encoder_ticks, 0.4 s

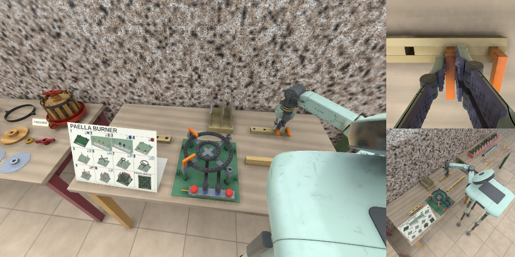R joints 57 98 -85 101 -84 90 44, 748 -52 64, 7 0 -100, 1 -100 0, 12. Torso joints 611. Base. Camera -10 300 785, 68 13 -72, 15 -99 -3
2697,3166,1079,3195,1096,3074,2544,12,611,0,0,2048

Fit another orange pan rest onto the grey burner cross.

2694,3194,1111,3182,1128,3102,2520,0,611,0,0,2048
